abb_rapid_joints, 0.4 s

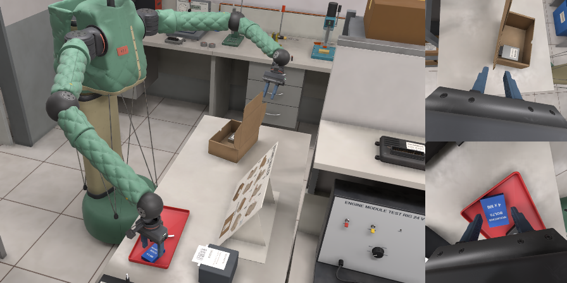R joints 89 53 -119 53 109 -66 88, 886 -728 39, 0 1 -100, -100 4 0, 63. L joints 86 55 -91 92 117 -65 -59, 845 277 232, 2 -57 -82, -100 -3 0, 34. Torso joints 785. Base. Camera 1570 -1508 1180, -42 72 -55, 85 53 4
T_ROB_R: MoveAbsJ [88.5,53.3,-118.7,52.6,109.0,-65.5,87.7], vmax, fine, tool0;
T_ROB_R: g_MoveTo 62.8;
T_ROB_L: MoveAbsJ [85.6,55.2,-90.6,91.9,116.5,-65.1,-59.2], vmax, fine, tool0;
T_ROB_L: g_MoveTo 33.6;
Set_torso [784.9];
Set_base [0.0,0.0,0.0];

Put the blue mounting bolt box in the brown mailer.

T_ROB_R: MoveAbsJ [86.9,52.9,-118.1,51.8,108.9,-64.4,87.5], vmax, fine, tool0;
T_ROB_R: g_MoveTo 62.3;
T_ROB_L: MoveAbsJ [85.7,55.4,-90.6,92.1,116.5,-65.0,-59.2], vmax, fine, tool0;
